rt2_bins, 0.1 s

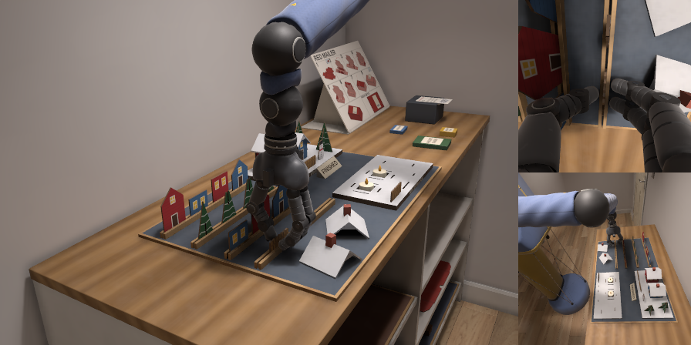R 676 80 44, 4 0 -100, -100 -5 -4, 16, tips 0 -20 176, 15 18 178, -15 19 178. Base. Camera 197 791 513, 55 -75 -37, -81 -58 -4

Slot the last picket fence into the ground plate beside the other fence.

0 128 128 128 128 128 128 235 128 130 128 128 125 128 128 126 128 128 128 128
